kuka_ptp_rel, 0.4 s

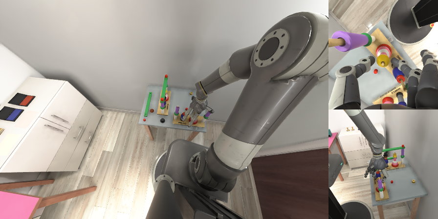R joints 0 23 15 133 -33 37 -121, 420 57 135, -5 -13 -99, -84 55 -3, 44, tips 0 -35 176, 30 105 171, 0 32 178, -30 106 171. Torso joints 770. Camera 2 177 871, 46 15 -88, 31 -95 0

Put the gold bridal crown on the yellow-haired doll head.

PTP_REL {A1 1.47, A2 -4.49, A3 1.92, A4 -0.61, A5 1.46, A6 5.63, A7 -4.34}
GRIP(37.4)
SET_thumb({thumb_x 0.0, thumb_y 2.0, thumb_z 0.1})
SET_index({index_x 0.0, index_y 9.0, index_z -7.5})
SET_middle({middle_x 0.0, middle_y -5.2, middle_z -0.9})
SET_ring({ring_x 0.0, ring_y 11.5, ring_z -9.3})
